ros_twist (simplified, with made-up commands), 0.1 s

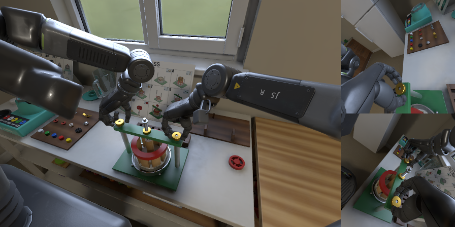R 424 -112 927, 0 0 -100, 7 100 0, 22, tips 14 28 124, 23 65 125, 6 65 125, -10 43 56, -22 42 51. L 422 99 930, 0 0 -100, 48 -88 0, 34, tips 15 -22 124, 24 -71 125, 7 -71 125, -10 -41 66, -22 -39 59. Base. Camera 113 -221 1288, 71 29 -64, 35 -94 -4

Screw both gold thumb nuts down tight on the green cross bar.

right_twist: {linear: {x: 0.000, y: 0.000, z: 0.000}, angular: {x: 0.01, y: -0.09, z: 0.10}}
right_gripper: {position: 0.007}
right_thumb: {thumb_x: -0.010, thumb_y: -0.100, thumb_z: 0.030}
right_index: {index_x: -0.001, index_y: 0.054, index_z: 0.016}
right_middle: {middle_x: -0.006, middle_y: 0.054, middle_z: 0.028}
right_ring: {ring_x: 0.000, ring_y: 0.000, ring_z: 0.000}
right_little: {little_x: 0.000, little_y: 0.000, little_z: 0.000}
left_twist: {linear: {x: 0.000, y: -0.001, z: -0.010}, angular: {x: 0.00, y: 0.00, z: 0.00}}
left_gripper: {position: 0.029}
left_thumb: {thumb_x: 0.006, thumb_y: -0.043, thumb_z: 0.000}
left_index: {index_x: 0.000, index_y: 0.041, index_z: 0.000}
left_middle: {middle_x: 0.000, middle_y: 0.040, middle_z: 0.000}
left_ring: {ring_x: 0.000, ring_y: 0.000, ring_z: 0.000}
left_little: {little_x: 0.000, little_y: 0.000, little_z: 0.000}
cmd_vel: {linear: {x: 0.000, y: 0.000}, angular: {z: 0.00}}
